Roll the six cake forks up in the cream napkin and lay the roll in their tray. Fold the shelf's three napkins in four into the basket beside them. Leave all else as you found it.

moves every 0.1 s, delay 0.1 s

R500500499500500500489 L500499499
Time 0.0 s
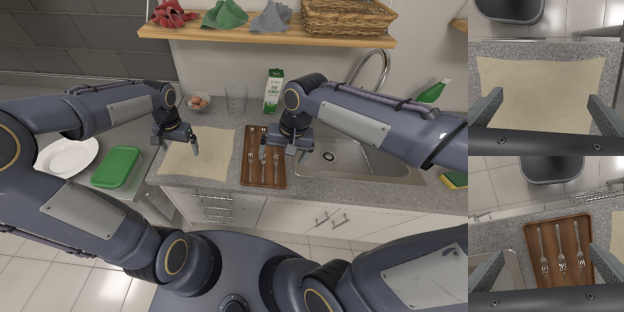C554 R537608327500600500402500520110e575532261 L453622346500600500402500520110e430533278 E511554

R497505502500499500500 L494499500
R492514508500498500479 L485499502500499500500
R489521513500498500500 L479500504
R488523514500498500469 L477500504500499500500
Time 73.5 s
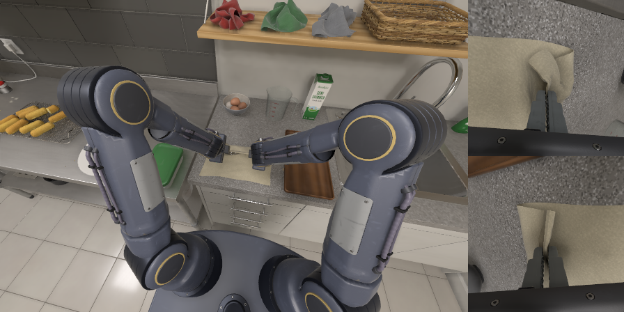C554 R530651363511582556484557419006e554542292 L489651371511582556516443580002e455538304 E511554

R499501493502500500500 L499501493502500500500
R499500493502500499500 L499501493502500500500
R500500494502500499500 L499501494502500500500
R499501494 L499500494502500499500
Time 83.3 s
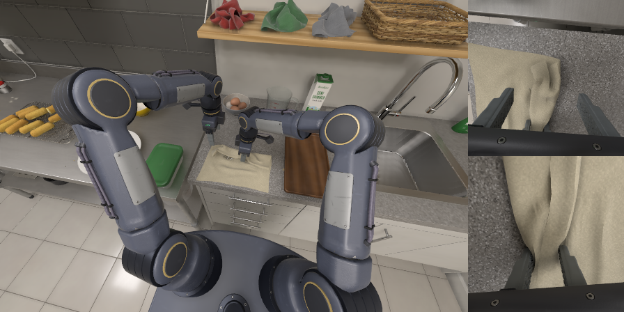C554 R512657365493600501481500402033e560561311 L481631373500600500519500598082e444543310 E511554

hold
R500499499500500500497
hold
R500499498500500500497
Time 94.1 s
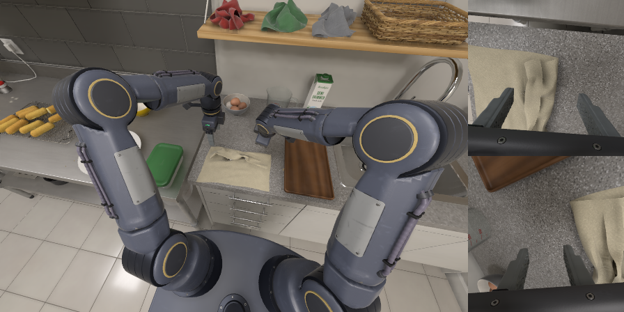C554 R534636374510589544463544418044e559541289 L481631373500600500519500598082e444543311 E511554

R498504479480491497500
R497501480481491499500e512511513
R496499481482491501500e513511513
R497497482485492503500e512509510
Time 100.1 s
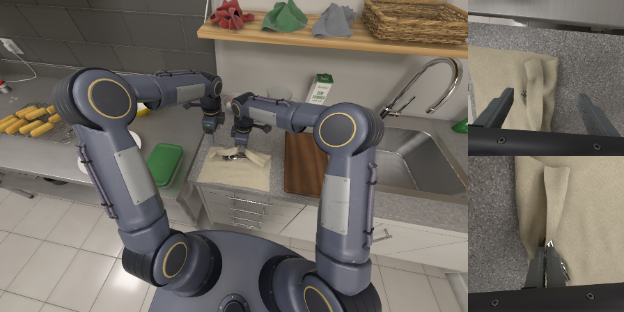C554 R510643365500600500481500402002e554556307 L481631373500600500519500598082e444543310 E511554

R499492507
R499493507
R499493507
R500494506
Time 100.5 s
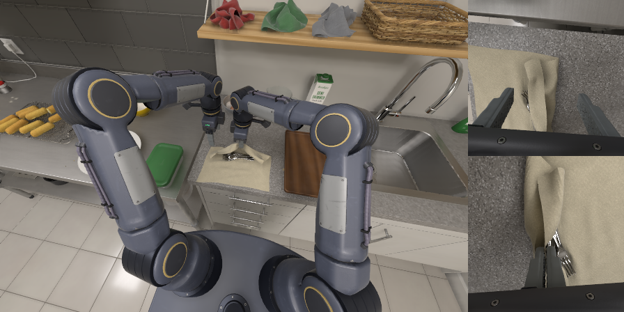C554 R509640369500600500481500402002e553557308 L481631373500600500519500598082e444543310 E511554

R500496504
hold
hold
hold
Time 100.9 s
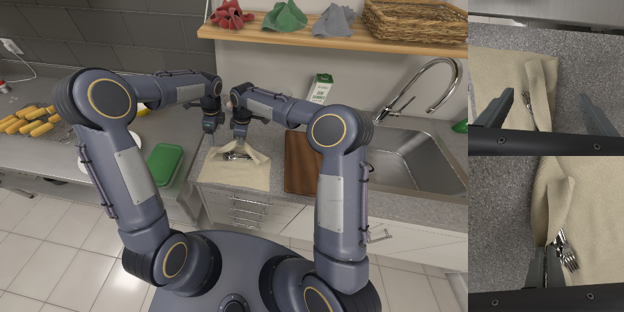C554 R509639371500600500481500402002e552558309 L481631373500600500519500598082e444543310 E511554

hold
hold
R501494504
R500490509
R500490512
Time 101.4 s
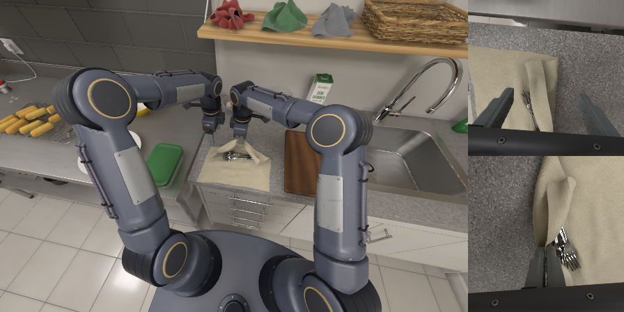C554 R509637372500600500481500402002e552558309 L481631373500600500519500598082e444543310 E511554

R501492513
R502495513
R502497514
R503500515
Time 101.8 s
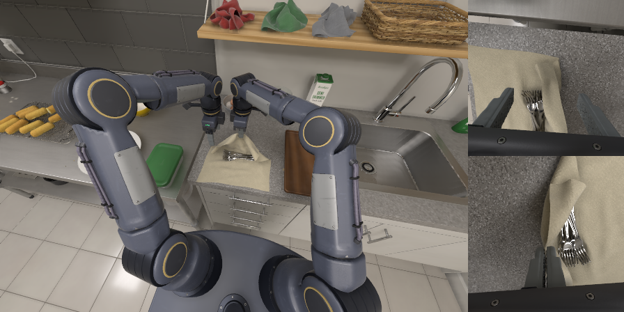C554 R509635378500600500481500402002e550562312 L481631373500600500519500598082e444543310 E511554

R504502516
R504505516
R504508516
R504509516
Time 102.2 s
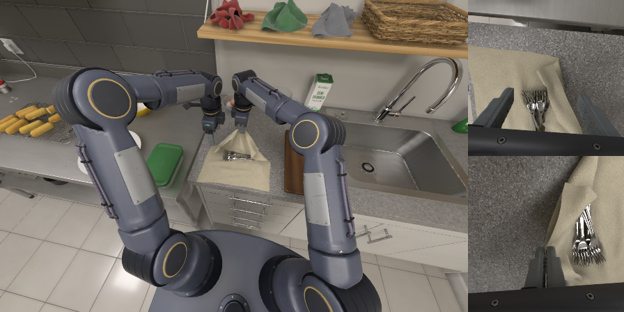C554 R510636385500600500481500402002e547568316 L481631373500600500519500598082e444543310 E511554

R504509515
R503510513
R503511512
R503511511
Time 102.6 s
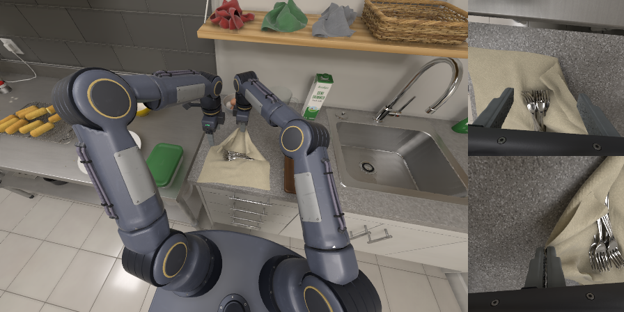C554 R512641392500600499481499402002e544577320 L481631373500600500519500598082e444543310 E511554

R503512510
R502513509
R502513508
R502514507
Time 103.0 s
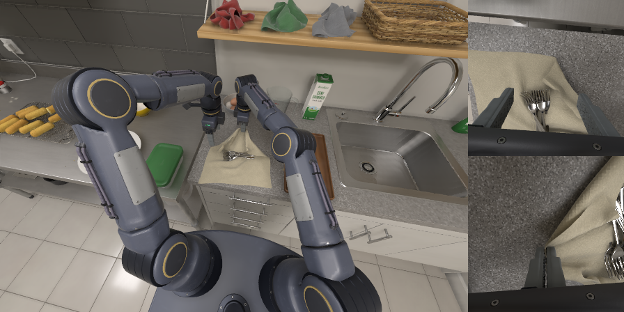C554 R513646397500600500481500402002e540586323 L481631373500600500519500598082e444543310 E511554

R502514506
R502510503
hold
hold
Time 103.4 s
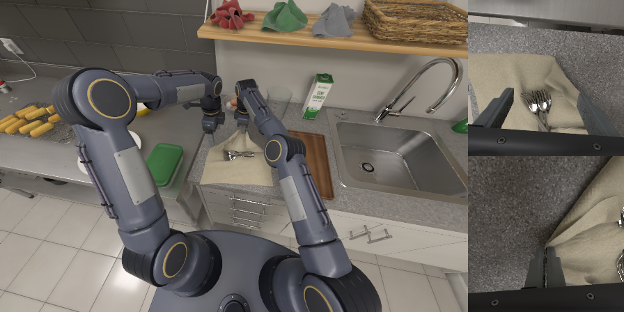C554 R513651399500600500481500402002e537595324 L481631373500600500519500598082e444543310 E511554

hold
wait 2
R501498497
hold
hold
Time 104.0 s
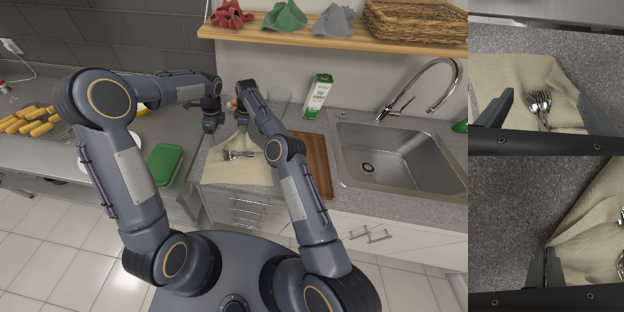C554 R513651399500600500481500402002e538594324 L481631373500600500519500598082e444543310 E511554

hold
hold
R501502497
R501504497
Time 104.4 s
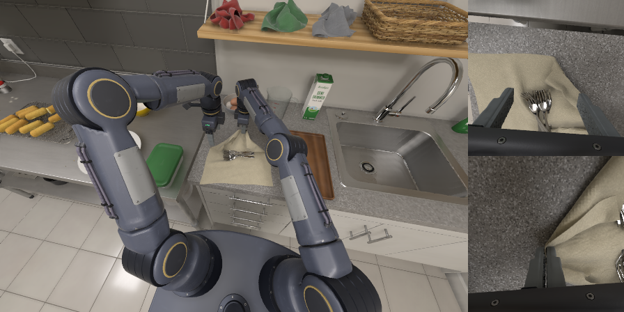C554 R513651399500600500481500402002e538593324 L481631373500600500519500598082e444543310 E511554

R501505497
R501506497
R501505498
R501505498
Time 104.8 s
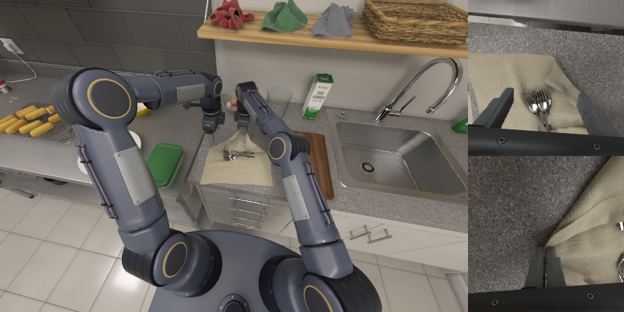C554 R513654398500600500481500402002e539592324 L481631373500600500519500598082e444543310 E511554

R500505497
R500505497
hold
hold
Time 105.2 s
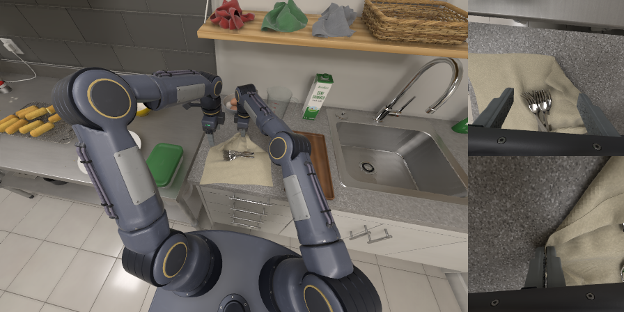C554 R513656398500600500481500402002e540592324 L481631373500600500519500598082e444543310 E511554

R501499498
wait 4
R501499498500500500507
hold
hold
hold
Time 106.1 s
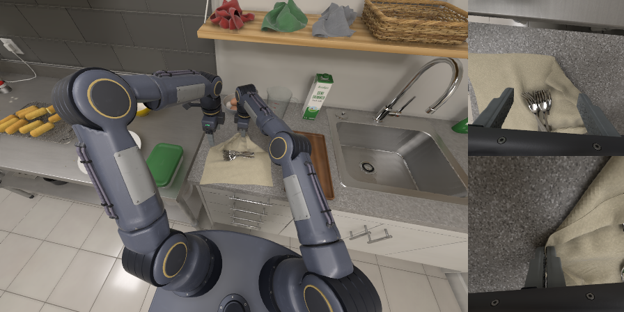C554 R513656398500600500481500402002e540592324 L481631373500600500519500598082e444543310 E511554

hold
hold
R500500498500500500509
hold
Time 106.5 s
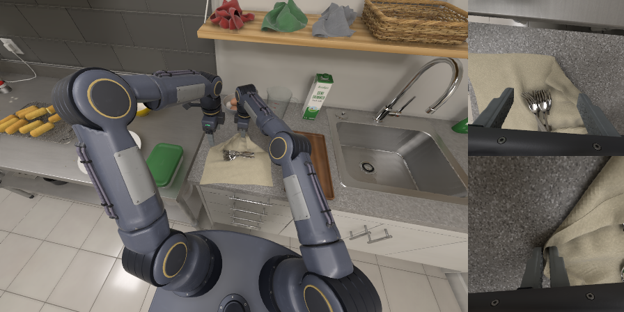C554 R513656398500600500481500402008e540592324 L481631373500600500519500598082e444543310 E511554

R501498498
R501494499
R501490499501500500503
R501486499
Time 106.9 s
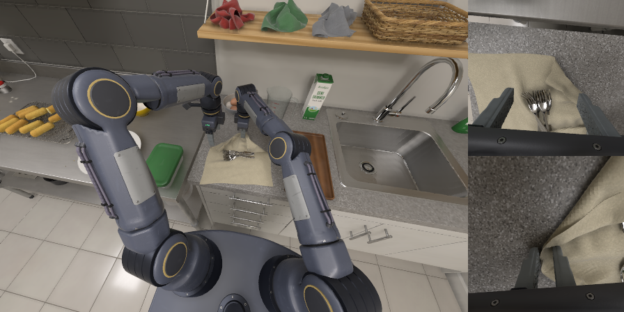C554 R513656398500600500481500402017e540592324 L481631373500600500519500598082e444543310 E511554

R501481499
R501481499
R501483499500501500504
R502485497500507500500
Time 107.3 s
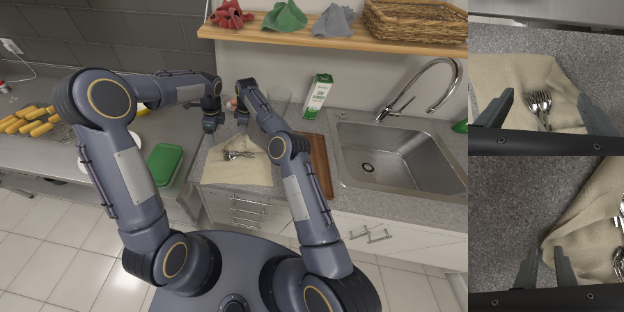C554 R513649399500600500481500402020e539591324 L481631373500600500519500598082e444543310 E511554

R504487495500515500500
R507489492500518500500
R508490490500519500504
R510490487500519500500
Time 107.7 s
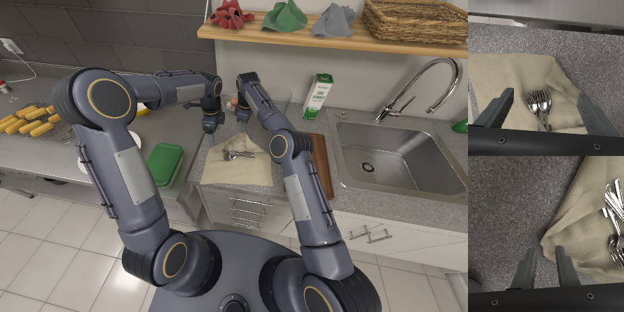C554 R514644397500600500464500407024e540586323 L481631373500600500519500598082e444543310 E511554

R511490486500519501503
R511492486500519501500
R510494487500519500500
R509495487500518500500
